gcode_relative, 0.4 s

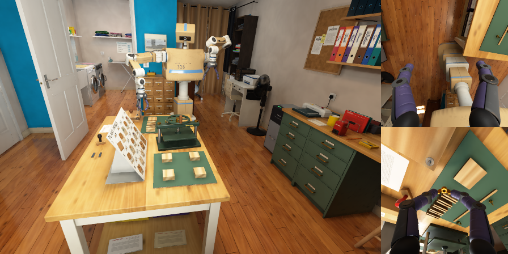R 371 -484 924, 10 4 -99, -35 94 0, 25, tips 0 -22 145, 0 20 145. L 389 128 1183, 0 0 -100, 0 -100 0, 126, tips 0 75 146, 0 -74 147. Base. Camera 1916 -645 1464, -85 33 -41, 34 94 5

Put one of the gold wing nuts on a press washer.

T1 G91 G1 X-31.6 Y-97.1 Z7.6 A0.1 B-0.1 C-8.5 S10.8
